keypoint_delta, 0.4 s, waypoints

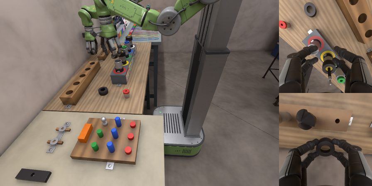R -383 392 1001, -11 99 1, -1 1 -100, 33, tips 19 -25 146, 18 25 146, -18 22 145, -18 -23 145. L -167 293 699, 0 100 0, -69 0 72, 42, tips 19 30 146, 18 -28 146, -18 -28 146, -18 28 146. Base. Camera 1304, -5 64 77, 100 7 0

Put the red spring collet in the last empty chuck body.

R543463453484500474540503528t499515495i500478492m500481493r500520492 L521526411477500461524500538t500501501i500499501m500499501r500502501 B500500500
